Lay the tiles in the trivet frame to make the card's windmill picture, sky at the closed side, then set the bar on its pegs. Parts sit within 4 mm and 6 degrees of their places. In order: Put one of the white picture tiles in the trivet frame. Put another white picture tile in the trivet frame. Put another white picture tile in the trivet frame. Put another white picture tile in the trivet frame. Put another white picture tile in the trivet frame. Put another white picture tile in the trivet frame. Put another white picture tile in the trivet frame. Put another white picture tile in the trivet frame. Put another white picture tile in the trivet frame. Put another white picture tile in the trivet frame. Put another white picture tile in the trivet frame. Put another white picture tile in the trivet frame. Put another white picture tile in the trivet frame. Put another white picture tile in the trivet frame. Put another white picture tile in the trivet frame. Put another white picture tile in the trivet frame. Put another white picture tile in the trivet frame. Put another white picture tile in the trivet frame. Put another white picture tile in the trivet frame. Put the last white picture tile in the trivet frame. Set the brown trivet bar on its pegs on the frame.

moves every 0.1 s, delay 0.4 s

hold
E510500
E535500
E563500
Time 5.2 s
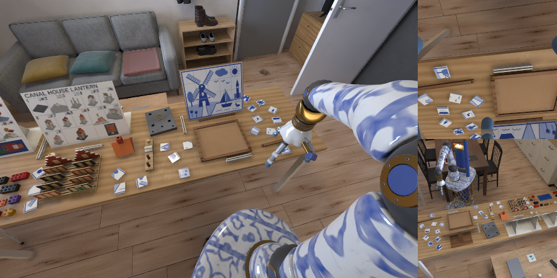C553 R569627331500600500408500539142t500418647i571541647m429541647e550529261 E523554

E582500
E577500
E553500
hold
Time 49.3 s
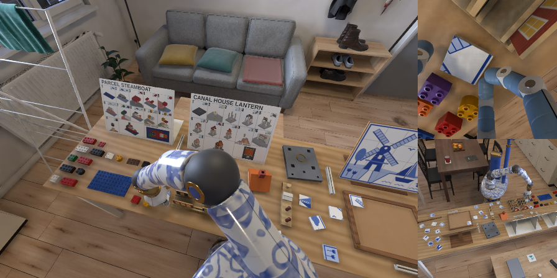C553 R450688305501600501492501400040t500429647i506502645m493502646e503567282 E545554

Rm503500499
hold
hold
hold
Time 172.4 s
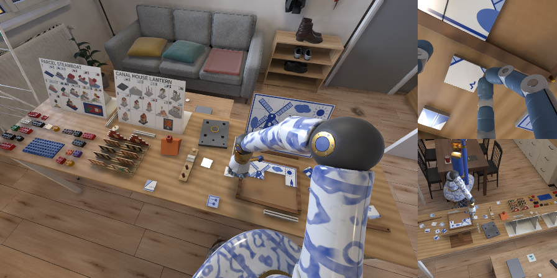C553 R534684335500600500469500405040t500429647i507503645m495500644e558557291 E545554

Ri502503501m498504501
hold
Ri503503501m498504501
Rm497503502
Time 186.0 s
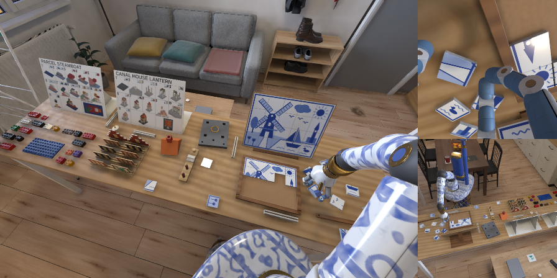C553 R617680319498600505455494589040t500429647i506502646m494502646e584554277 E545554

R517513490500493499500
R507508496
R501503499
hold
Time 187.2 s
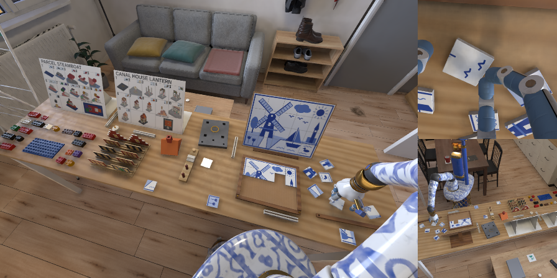C553 R639688308501600499422501563040t500429647i506502646m494502646e601562271 E545554

R500504500
hold
hold
hold
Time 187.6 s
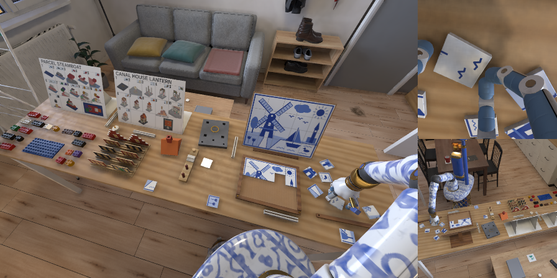C553 R639692310501600499422502563040t500429647i506502646m494502646e602566274 E545554

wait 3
R499501499
hold
hold
R500500500i495499498
Rt500507501
hold
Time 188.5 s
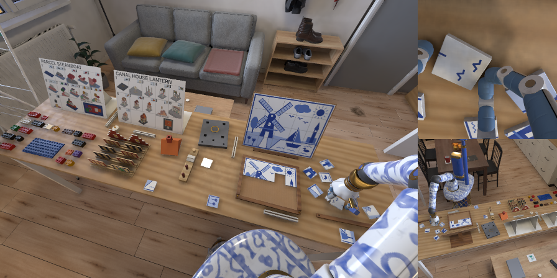C553 R639692310502600499422502563040t500429647i506502646m494501646e602566274 E545554

Rt500507501i496499498
Rt500507501
Rt500507501
Rt500507501
Rt500507501
hold
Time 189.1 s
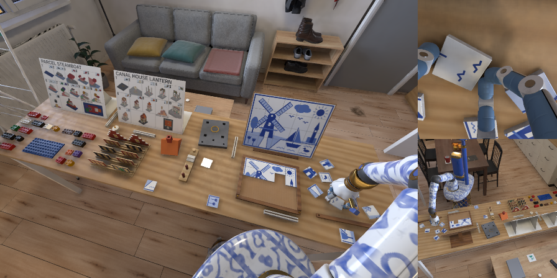C553 R639692310501600499423502563036t500435648i506502646m494501646e602566274 E545554

Rt500506500
Rt500506500
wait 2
R496491501500501500500i496498498
R488481504500504500500
R472474510500515500500e472478506
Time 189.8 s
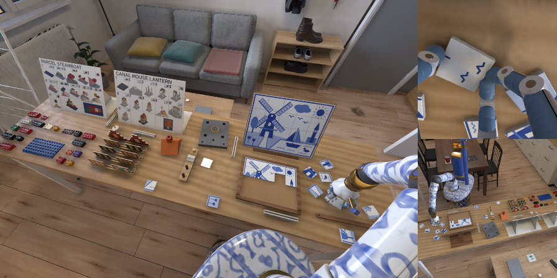C553 R639692310501600499423502563033t500441648i506503646m494503646e602566274 E545554

R456474515500526500500e461476511
R445481520500536500500e455480515
R439490521500543501500e453487518
R437497522501546501500e452492519
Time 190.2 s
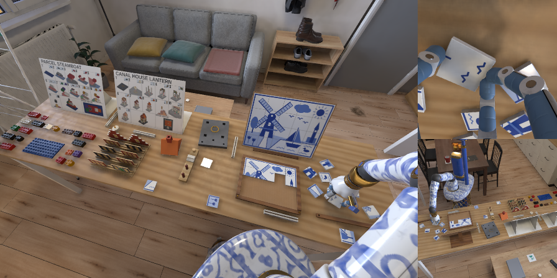C553 R633686312501600499429502570033t500441648i506504646m494504646e595561275 E545554

R438501522501544500500
R444504519500537500500
R453506517500529501500
R468510513500518501500
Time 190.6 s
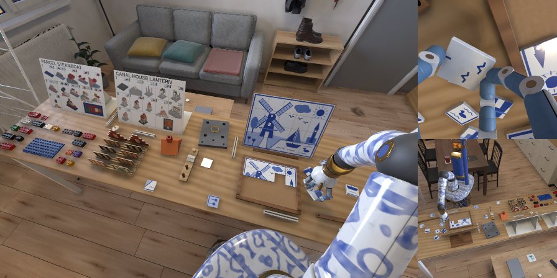C553 R612680320501600499473501596033t500441648i506504646m494504646e581555280 E545554

R483512510500509501500
R494508506
hold
hold
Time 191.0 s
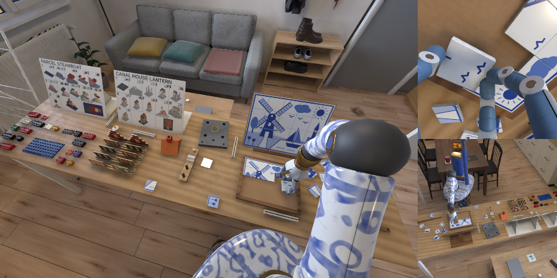C553 R590683328500600499522501597033t500441648i506504646m494504646e563555287 E545554

hold
hold
R500501503499500495500
R500502506497500490500
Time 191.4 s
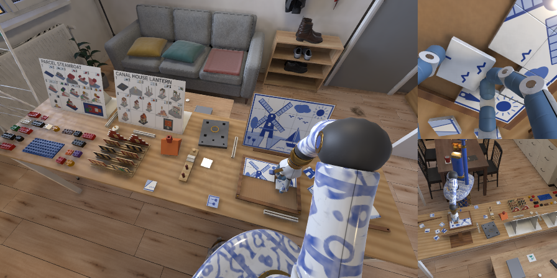C553 R587685330500600499527501596033t500441648i506504646m494504646e561557290 E545554

R499503508497500489500
R500505508498500490500
R500505505499500494500
R498504503
R497502502
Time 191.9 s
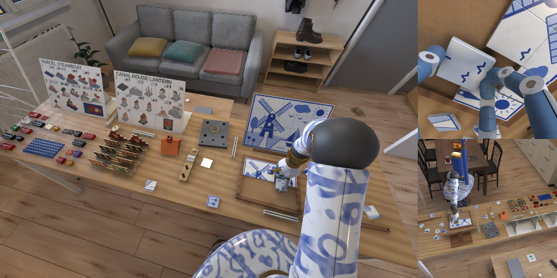C553 R587686331506600497527501596033t500441648i506504646m494504646e556559292 E545554

R496501501
R498502500500500504500
R501502499502500508500m504498498
R504503499503500510500
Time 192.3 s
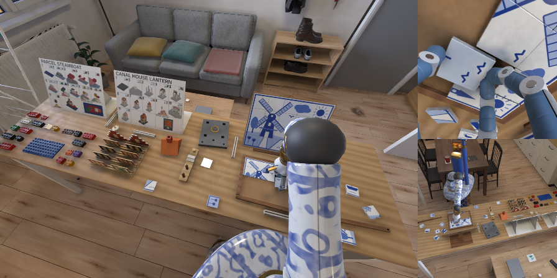C553 R587688333515599495527501596033t500441648i506504646m494504646e549562295 E545554

R504504499503500510500
R503503499502500507500m504498498
Ri497498498
hold
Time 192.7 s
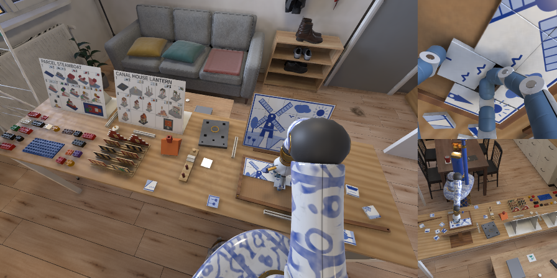C553 R586689334510599496527501596032t500442648i506504646m494503646e553562295 E545554

hold
Rt500494499i496498498
hold
Rt500494499
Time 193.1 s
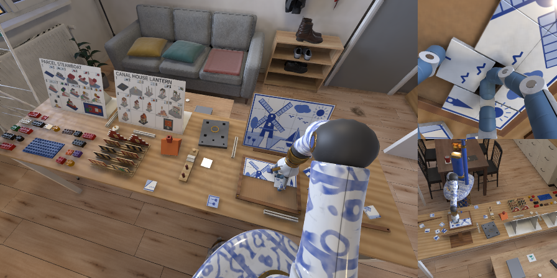C553 R587689334500600499527501596033t500441648i507504646m494504646e561561293 E545554

Rt500494499i496498498
Rt500495499
hold
Rt500498500m504499498
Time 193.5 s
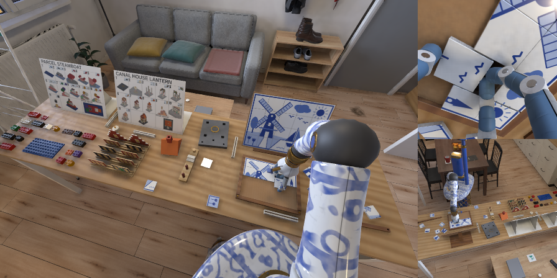C553 R587689334500600499527501596036t500436648i507503646m494503646e561561293 E545554

hold
Rt500498500
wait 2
R501497499504500499500
R502493499509500498500
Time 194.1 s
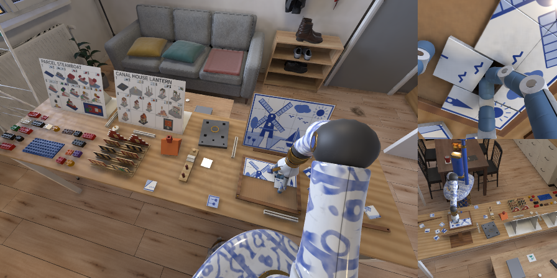C553 R587689334500600499527501596040t500429647i507503646m494502646e561561293 E545554

R503492501511500497500
R504493504509500497500
R504496509505500499500
R503498512502500500500
R503500513
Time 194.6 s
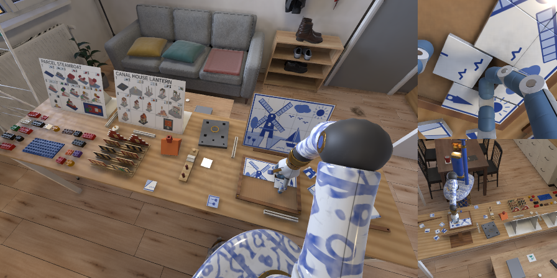C553 R588687334503599510527490596040t500429647i507502646m494502646e563557290 E545554

R503500512
R502500510
R501500506
hold
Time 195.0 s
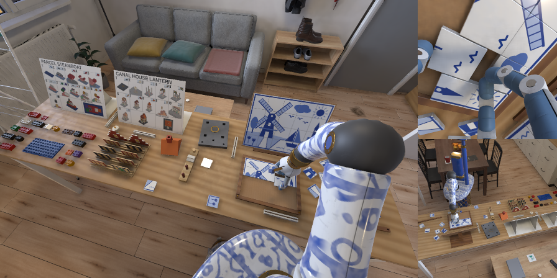C553 R589686338504599514527485595040t500429647i507502646m494502646e564557289 E545554

R500500501
Rt500499500
hold
hold
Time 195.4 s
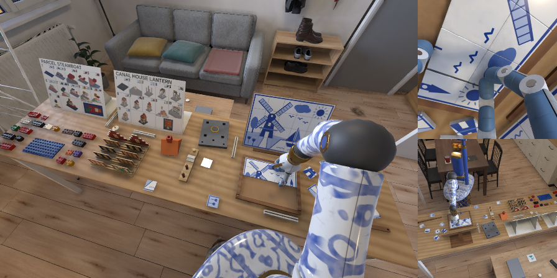C553 R590686341504599514527485595041t500429647i507502646m494502646e564558291 E545554

R500499497t500501501
R499497493t500501500
R501491491t500501500
R506485488500498500500
R518487475499489500500
R528492460497479500500
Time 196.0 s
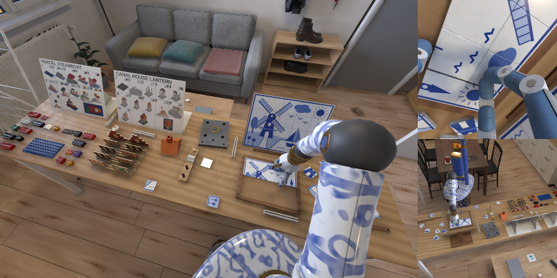C553 R590686341504599514527485595041t500428647i507502646m494502646e564558290 E545554

R534496452496471500500
R536498449496465500500e539492471
R536499447495460500500
R536500447495457499500i495499498
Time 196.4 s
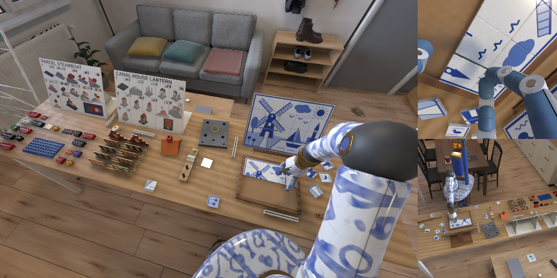C553 R595681332503599514516486598041t500429647i507502646m494502646e567553285 E545554

R536500448495456498500
R536500448496456497500
R536501448496459497500
R535502449497462497500
